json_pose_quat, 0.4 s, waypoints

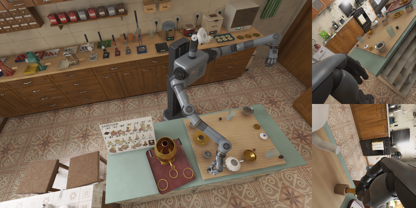R 717 -458 87, -31 -56 -76, 87 -49 1, 1, tips 17 38 123, 24 56 125, 6 55 124, -13 40 64. L 453 615 299, 6 -4 -100, -64 77 -7, 33, tips 17 -22 123, 26 -72 124, 6 -72 124, -15 -72 121. Base. Camera 715 -851 1238, -51 33 -80, 62 78 -8
{"right": {"position": [0.717, -0.458, 0.087], "rotation": [0.176, 0.812, 0.472, -0.295], "gripper": 0.001, "thumb": [0.017, 0.038, 0.123], "index": [0.024, 0.056, 0.125], "middle": [0.006, 0.055, 0.124], "ring": [-0.013, 0.040, 0.064]}, "left": {"position": [0.453, 0.615, 0.299], "rotation": [0.021, -0.339, 0.940, -0.031], "gripper": 0.033, "thumb": [0.017, -0.022, 0.123], "index": [0.026, -0.072, 0.124], "middle": [0.006, -0.072, 0.124], "ring": [-0.015, -0.072, 0.121]}, "base": [0.000, 0.000, 0.000]}

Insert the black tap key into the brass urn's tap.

{"right": {"position": [0.671, -0.510, 0.154], "rotation": [0.184, 0.800, 0.492, -0.289], "gripper": 0.000, "thumb": [0.019, 0.052, 0.118], "index": [0.023, 0.049, 0.122], "middle": [0.006, 0.048, 0.121], "ring": [-0.013, 0.040, 0.059]}, "left": {"position": [0.452, 0.615, 0.300], "index": [0.025, -0.072, 0.124]}}
